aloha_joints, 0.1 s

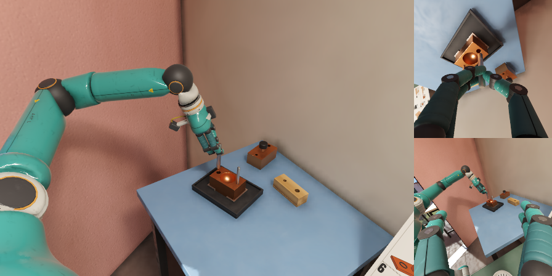R joints 33 49 32 137 112 -64 86, 392 -169 273, 35 93 -9, 90 -36 -26, 126, tips 0 -75 146, 12 74 147, -12 74 147. L joints 88 90 -47 105 -89 75 93, 573 325 148, 39 -14 -91, 58 81 12, 0, tips 0 8 145, 12 -3 144, -12 -13 148. Torso joints 380. Base. Camera 161 -228 656, 47 68 -57, 82 -57 0
[1.533, 1.575, -0.817, 1.837, -1.554, 1.310, 1.616, 0.00, 0.000, 0.008, 0.145, 0.012, -0.003, 0.144, -0.012, -0.013, 0.148, 0.570, 0.853, 0.556, 2.397, 1.947, -1.120, 1.494, 1.00, 0.000, -0.075, 0.146, 0.012, 0.074, 0.147, -0.012, 0.074, 0.147, 0.380, 0.000, 0.000, 0.000]

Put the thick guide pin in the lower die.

[1.531, 1.575, -0.817, 1.836, -1.553, 1.309, 1.614, 0.00, 0.000, 0.001, 0.142, 0.012, -0.002, 0.144, -0.012, -0.002, 0.144, 0.570, 0.854, 0.556, 2.398, 1.947, -1.119, 1.494, 1.00, 0.000, -0.075, 0.146, 0.012, 0.074, 0.147, -0.012, 0.074, 0.147, 0.380, 0.000, 0.000, 0.000]
